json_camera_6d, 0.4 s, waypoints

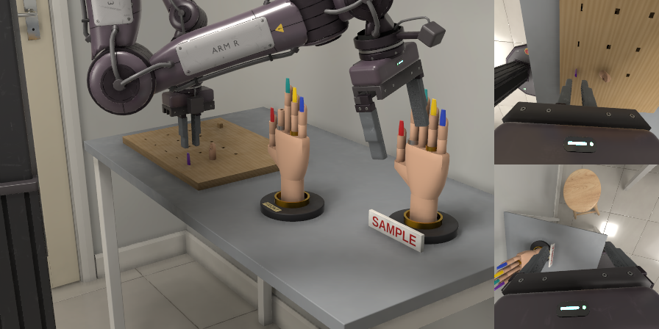R 221 -44 1057, 27 91 32, -64 42 -64, 110. L -131 -53 1692, 2 94 34, 85 -20 49, 18. Base. Camera 1346, -2 -94 -34
{"right": {"position": [0.221, -0.044, 1.057], "rotation": [0.716, 0.034, -0.697, -0.644, 0.416, -0.641], "gripper": 0.110}, "left": {"position": [-0.131, -0.053, 1.692], "rotation": [-0.530, -0.279, 0.801, 0.848, -0.196, 0.493], "gripper": 0.018}, "base": [0.000, 0.000, 0.000]}

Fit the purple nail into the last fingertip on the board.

{"right": {"position": [0.221, -0.044, 1.057], "rotation": [0.716, 0.036, -0.697, -0.645, 0.417, -0.641], "gripper": 0.110}, "left": {"position": [-0.139, -0.046, 1.703], "rotation": [-0.530, -0.276, 0.802, 0.848, -0.198, 0.492], "gripper": 0.018}, "base": [0.000, 0.000, 0.000]}
